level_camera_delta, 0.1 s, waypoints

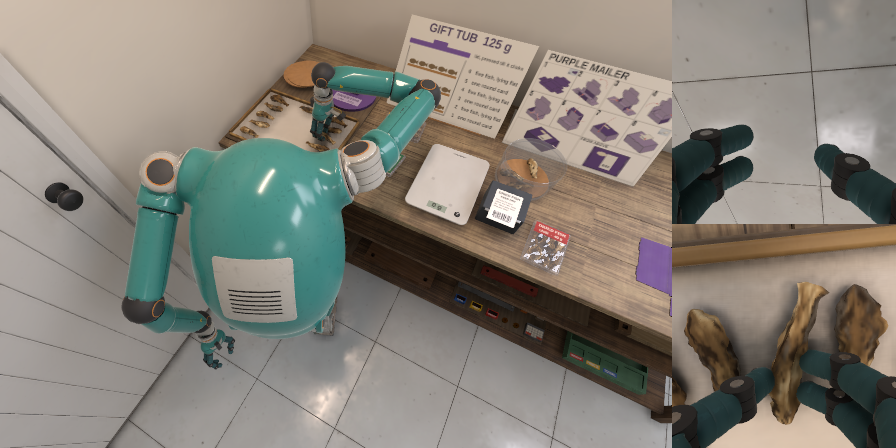R -70 878 893, -7 100 3, -52 -1 -86, 14, tips 0 -15 145, 12 18 146, -12 15 146. L -455 1338 222, 10 95 -31, 64 17 75, 39, tips 0 29 146, 12 -28 146, -12 -28 146. Base. Camera 1678, -2 86 51, 100 3 0

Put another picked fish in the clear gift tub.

R519471489500500500487t500508497i500495499m500493498 L500499499500500500499t500500500i500500500m500500500 B500500500
